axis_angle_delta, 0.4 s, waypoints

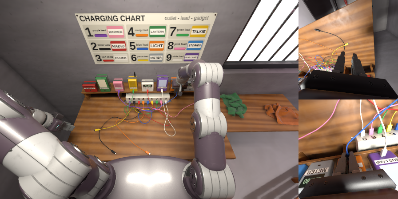R 612 -199 957, 26 0 -97, -1 100 0, 11. L 299 418 1027, 25 -19 -95, 49 87 -5, 24. Base. Head 0 52. Camera 14 1 1621, 62 0 -79, 0 -100 0

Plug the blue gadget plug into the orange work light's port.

right position: 1.0 0.0 0.1; rotation: -0.05 -1.00 -0.05 1.2; gripper: 0.0
left position: 0.1 0.0 0.0; rotation: -0.14 0.98 -0.12 0.1
base: 0.0 0.0 0.0
